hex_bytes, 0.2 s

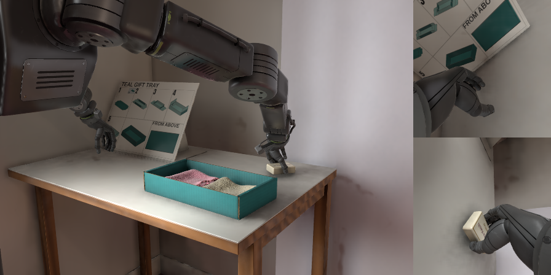R 222 322 1089, 43 89 13, -30 0 95, 45, tips 14 13 105, 17 70 105, 3 70 105, -10 71 102, -23 65 92. L -355 294 1248, -4 100 -7, -51 -9 -86, 43, tips 12 -12 105, 18 -67 105, 3 -68 105, -11 -68 102, -24 -69 92. Base. Camera 1082, 0 20 98, 100 1 0

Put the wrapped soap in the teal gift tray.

7CA7ED75A800800800A00800800800800800800800800800800800800800800800800800800800800800764800800800800800800800800800800800800800800800800800800
